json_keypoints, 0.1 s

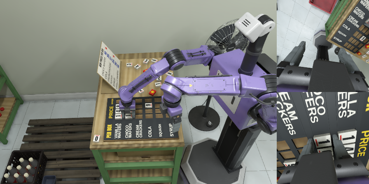R 598 -252 44, 0 0 -100, 94 -34 0, 54. L 501 100 403, 0 0 -100, 0 -100 0, 94. Base. Camera 801 624 1262, -20 -63 -75, -93 35 -5
{"right": {"points": [597.9, -251.7, 164.0, 563.2, -239.0, 44.0, 632.5, -264.2, 44.0]}, "left": {"points": [500.5, 99.8, 523.5, 500.5, 42.7, 403.5, 500.5, 156.7, 403.5]}, "base": [0.0, 0.0, 0.000]}

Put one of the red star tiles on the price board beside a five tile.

{"right": {"points": [598.1, -251.5, 166.8, 563.3, -239.0, 46.8, 632.7, -264.2, 46.8]}, "left": {"points": [500.1, 100.1, 523.7, 500.1, 43.1, 403.7, 500.2, 157.1, 403.7]}}
